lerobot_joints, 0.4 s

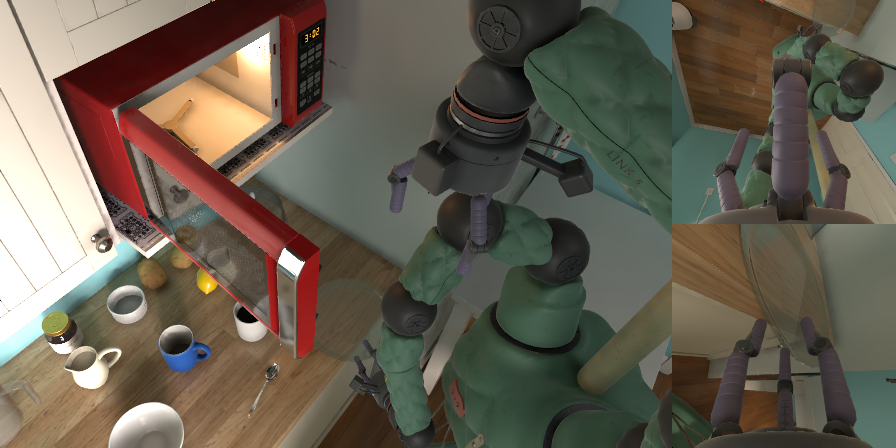R joints -2 65 76 53 -102 94 -81, 304 -250 0, 24 -92 -31, 8 -30 95, 46. L joints -51 25 -15 73 -14 112 47, 342 -28 769, 0 0 -100, 0 -100 0, 102. Torso joints 484. Camera 537 302 1190, -14 -63 -77, -99 14 6
{"right_j1.pos": -1.6, "right_j2.pos": 65.2, "right_j3.pos": 75.5, "right_j4.pos": 53.1, "right_j5.pos": -101.7, "right_j6.pos": 94.3, "right_j7.pos": -81.4, "right_grip.pos": 45, "left_j1.pos": -50.8, "left_j2.pos": 24.9, "left_j3.pos": -14.6, "left_j4.pos": 72.8, "left_j5.pos": -13.6, "left_j6.pos": 112.2, "left_j7.pos": 47.4, "left_grip.pos": 100, "t1.pos": 483.7}

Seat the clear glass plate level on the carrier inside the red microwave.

{"right_j1.pos": -1.7, "right_j2.pos": 65.2, "right_j3.pos": 75.5, "right_j4.pos": 53.2, "right_j5.pos": -101.7, "right_j6.pos": 94.3, "right_j7.pos": -81.4, "right_grip.pos": 7, "left_j1.pos": -50.8, "left_j2.pos": 24.9, "left_j3.pos": -14.6, "left_j4.pos": 72.8, "left_j5.pos": -13.6, "left_j6.pos": 112.2, "left_j7.pos": 47.4, "left_grip.pos": 100, "t1.pos": 483.7}
